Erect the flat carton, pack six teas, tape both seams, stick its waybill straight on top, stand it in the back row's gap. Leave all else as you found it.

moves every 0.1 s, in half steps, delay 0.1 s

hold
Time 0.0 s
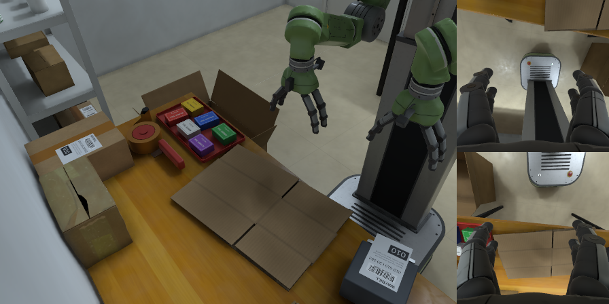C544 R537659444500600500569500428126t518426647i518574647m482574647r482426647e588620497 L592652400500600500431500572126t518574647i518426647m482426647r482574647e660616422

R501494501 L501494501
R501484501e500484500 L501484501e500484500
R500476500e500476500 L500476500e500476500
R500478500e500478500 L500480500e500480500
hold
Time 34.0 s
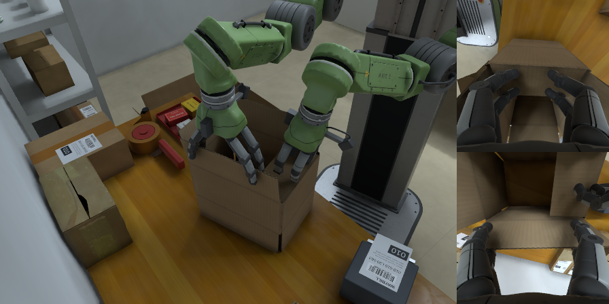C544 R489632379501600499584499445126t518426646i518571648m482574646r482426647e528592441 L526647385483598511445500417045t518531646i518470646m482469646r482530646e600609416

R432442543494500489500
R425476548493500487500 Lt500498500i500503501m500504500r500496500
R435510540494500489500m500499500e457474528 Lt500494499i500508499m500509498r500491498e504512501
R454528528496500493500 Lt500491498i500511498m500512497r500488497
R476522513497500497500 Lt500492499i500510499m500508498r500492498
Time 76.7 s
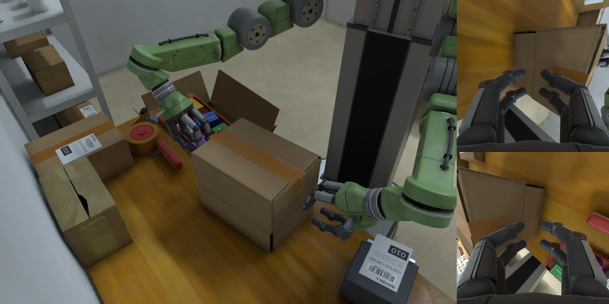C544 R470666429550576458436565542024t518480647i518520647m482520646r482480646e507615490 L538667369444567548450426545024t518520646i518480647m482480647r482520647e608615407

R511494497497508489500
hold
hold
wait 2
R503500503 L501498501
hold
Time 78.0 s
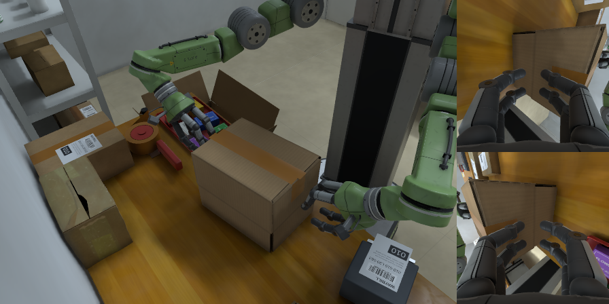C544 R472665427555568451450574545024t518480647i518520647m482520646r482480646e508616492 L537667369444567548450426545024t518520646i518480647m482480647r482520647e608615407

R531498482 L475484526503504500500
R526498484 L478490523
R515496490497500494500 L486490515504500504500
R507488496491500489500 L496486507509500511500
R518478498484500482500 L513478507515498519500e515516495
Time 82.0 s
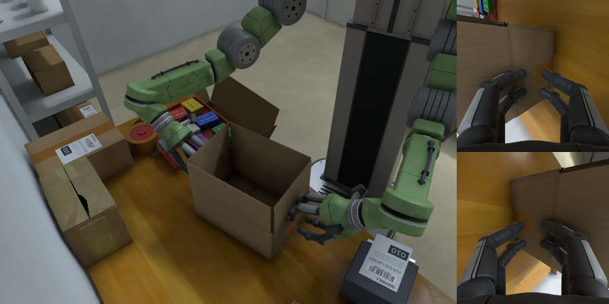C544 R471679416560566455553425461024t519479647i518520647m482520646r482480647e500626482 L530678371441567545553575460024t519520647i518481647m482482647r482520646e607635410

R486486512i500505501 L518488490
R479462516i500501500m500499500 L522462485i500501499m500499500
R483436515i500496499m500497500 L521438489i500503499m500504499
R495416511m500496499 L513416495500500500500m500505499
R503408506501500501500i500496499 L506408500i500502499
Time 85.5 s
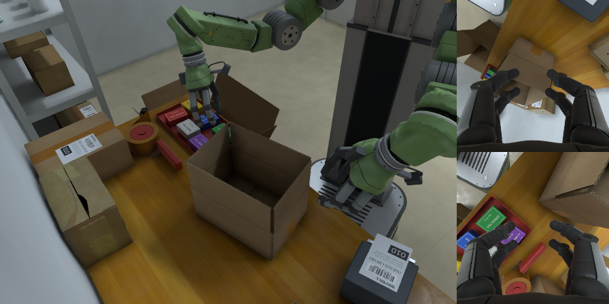C544 R476661451513595473480476405056t519464647i518536647m482536646r482464647e533625503 L542642362459586531470519407044t519530647i518470646m482470647r482531646e604615405

R520552555521558504500 L513492493470550502500
R519552553523558502500 L508494497482532502500
R519552553524558501500
R517550552523556499500
R517546546523552499500
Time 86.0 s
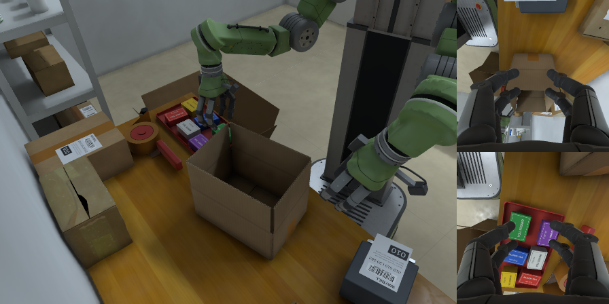C544 R481676465501599489434492425056t519464647i518536647m482536646r482464647e546631509 L545641361466591526440500420044t519530647i518470646m482470647r482531646e603612406

R512528531514532500500
R505510513506512500500
hold
hold
R503526500500502500500
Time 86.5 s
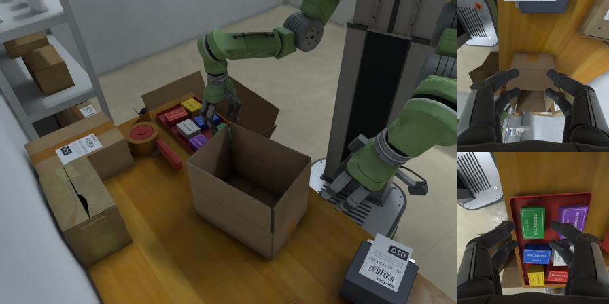C544 R483682472500600500417500444056t519464647i518536647m482536646r482464647e549631511 L545640360466591526440501420044t519530647i518470646m482470647r482531646e603612405

R506554500500506500500
R506556500
R503540500
R501520501
hold
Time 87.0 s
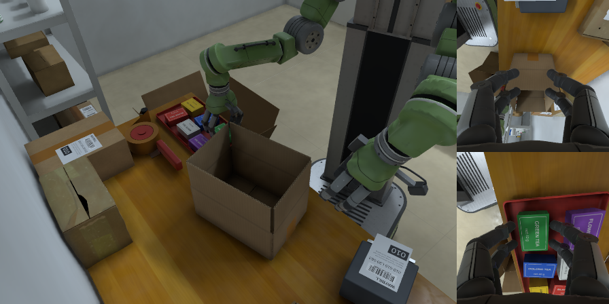C544 R484693472500600500416501446056t519464647i518536647m482536646r482464647e550634511 L545640360466591526440501420044t519530647i518470646m482470647r482531646e603612405

hold
Rt500503500i500497500m500497500r500503500
Rt500505500i500495500m500495500r500505500
Rt500505500i500495500r500505500
Rt500505500i500495500m500495500r500505500
Rt500502499i500497499m500498499r500502499
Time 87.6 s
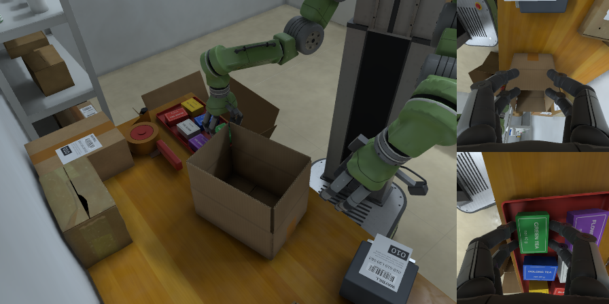C544 R484693472500600500416500446049t519468647i518533647m482533646r482467647e550634511 L545640360466591526440501420044t519530647i518470646m482470647r482531646e603612405

Rt500505498i500492498m500493498r500507498
Rt500509498i500487497m500488498r500512497
Rt500510498i500486497m500487498r500513497
R501496501i500487497
R501484501
R500468500
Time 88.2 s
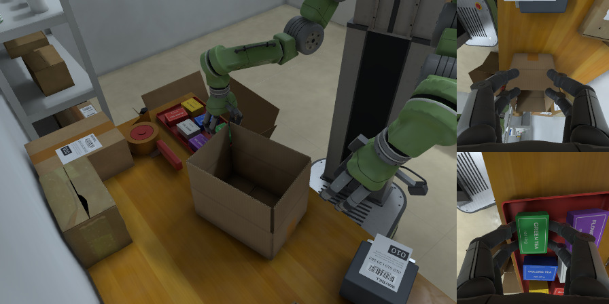C544 R484693472500600500416500446045t519470646i518530646m482531646r482470646e550634511 L545640360466591526440501420044t519530647i518470646m482470647r482531646e603612405

R500444497499500501500
R503424491497498503500
R505414483496496504500
R505414474495496506500
R505418466493496507500
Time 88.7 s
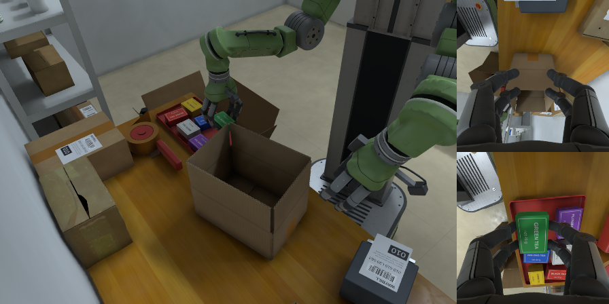C544 R484678469498600498417497445045t519470646i518530646m482531646r482470646e550630511 L545640360466591526440501420044t519530647i518470646m482470647r482531646e603612405

R505420463493494507500
R505422463495494506500
R505422463495494506500e483474484
R505422463495494506500
R504422460496494504500
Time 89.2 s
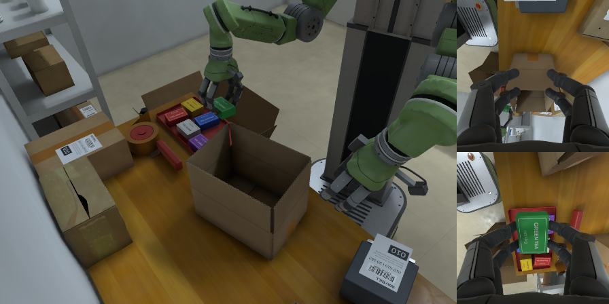C544 R485657460491599493420489441045t519470646i518530646m482531646r482470646e547622508 L545640360466591526440501420044t519530647i518470646m482470647r482531646e603612405

R506428453497494503500
R507436446499492501500
R507452438500490500500
R506468429500490500500
R508480422499490501500
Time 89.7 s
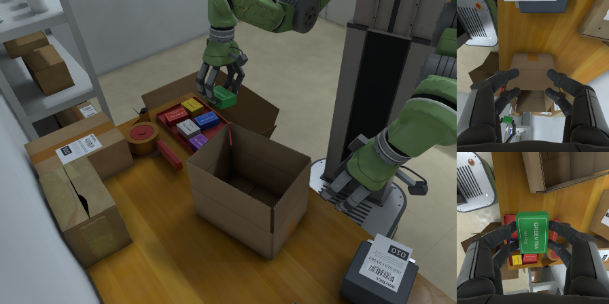C544 R486640446489599490424486436045t519470646i518530646m482531646r482470646e541612501 L545640360466591526440501420044t519530647i518470646m482470647r482531646e603612405

R507486419499488501500
R509492415501488501500e473490439
R510496411503488500500e472484433
R508500406504486496500e469472425
R507506408508486491500e469456422 Le499500499
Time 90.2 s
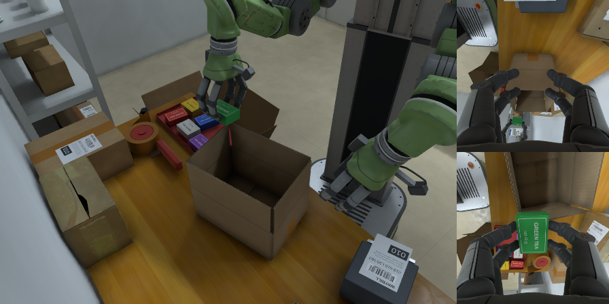C544 R488637424490599491431487429045t519470646i518530646m482531646r482470646e535607486 L545641360466591526440501420044t519530647i518470646m482470647r482531646e603612406

R506518415511488488500
R505524428511490488500
R503516459507494493500
R501504487
R502500504
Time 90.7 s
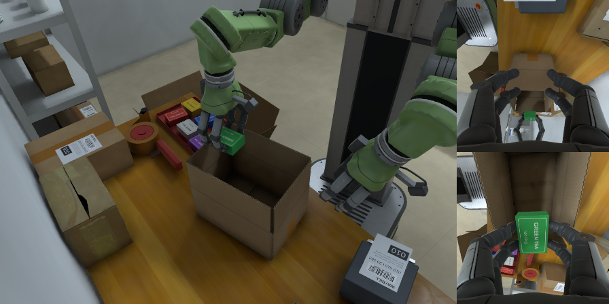C544 R489641403500600501438500422045t519470646i518530646m482531646r482470646e527597468 L545641360466591526440501420044t519530647i518470646m482470647r482531646e603612406

hold
R502506504
R500548500
R500590500
R501612501
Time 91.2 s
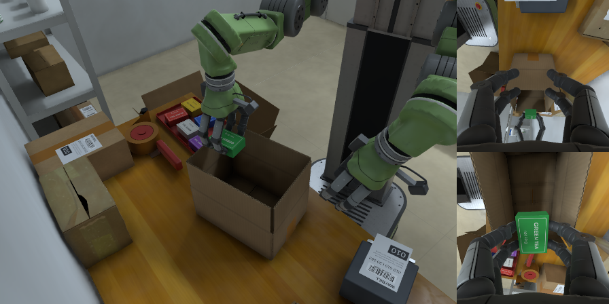C544 R489644404500600500438500422045t519470646i518530646m482531646r482470646e528600468 L545640361466591526440501420044t519530647i518470646m482470647r482531646e603612406

R503614500
R503614500
R503612500
R503612500e500546500
R503608500e498538496
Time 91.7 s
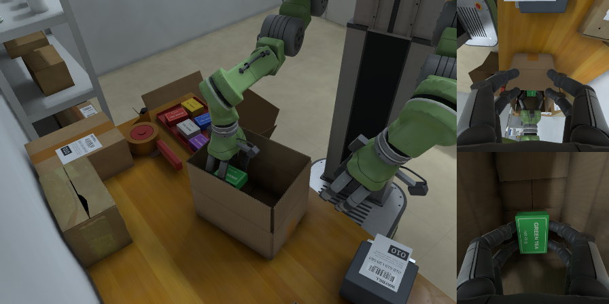C544 R490674403500600501438501422045t519470646i518530646m482531646r482470646e529613469 L545640360466591526440501420044t519530647i518470646m482470647r482531646e603612406

R501578501e498528496 Le497498497
R501542501
R501518501
R501508501t500506499i500490498m500491498r500508499
Rt500502500i500497500m500497500r500503500 L503498503
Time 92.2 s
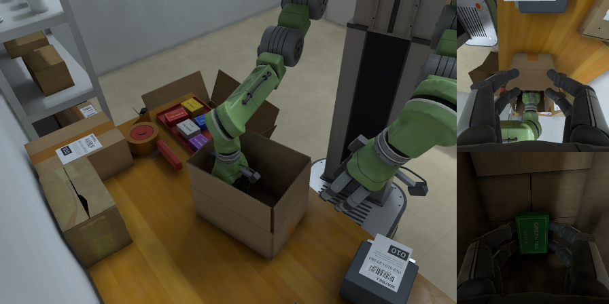C544 R490692403500600500438500422045t519470646i518530646m482531646r482470646e529620469 L545640360466590526440501420044t519530647i518470646m482470647r482531646e603612406

Rt500499500i500501500m500501500r500499500
Rt500499500i500501500r500499500
Rt500498500i500502500m500502500r500498500
Rt500498500i500502500m500502500r500498500
Rt500496500i500504500m500504500r500496500
Rt500497500m500503500r500497500
hold
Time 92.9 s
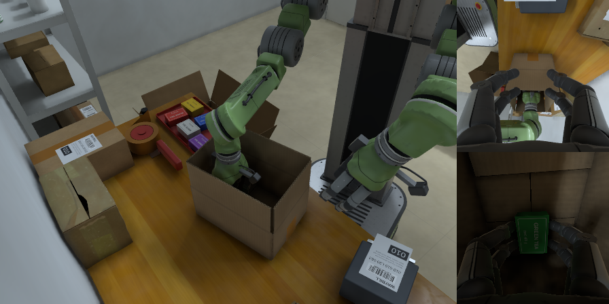C544 R490693403500600500438500422052t519466647i518534647m482534646r482466646e529620469 L545640360466591526440501420044t519530647i518470646m482470647r482531646e603612406

hold
R500494503r500499500
R500478503
R500456503m500501500
R501416501
